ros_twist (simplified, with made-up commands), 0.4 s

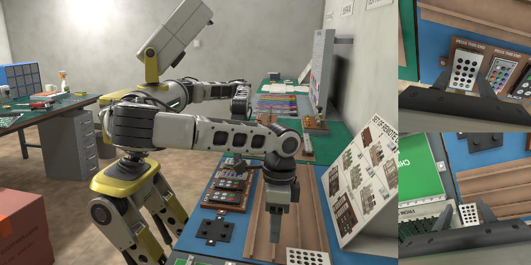R 479 -295 885, 0 0 -100, -10 99 0, 56. L 295 167 842, 0 0 -100, 7 -100 0, 56. Base. Camera 518 -908 1300, -32 90 -30, 94 33 -1

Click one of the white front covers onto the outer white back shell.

right_twist: {linear: {x: 0.000, y: 0.000, z: 0.000}, angular: {x: 0.00, y: 0.00, z: 0.00}}
right_gripper: {position: 0.056}
left_twist: {linear: {x: 0.001, y: -0.001, z: -0.015}, angular: {x: 0.00, y: 0.00, z: 0.00}}
left_gripper: {position: 0.054}
cmd_vel: {linear: {x: 0.000, y: 0.000}, angular: {z: 0.000}}
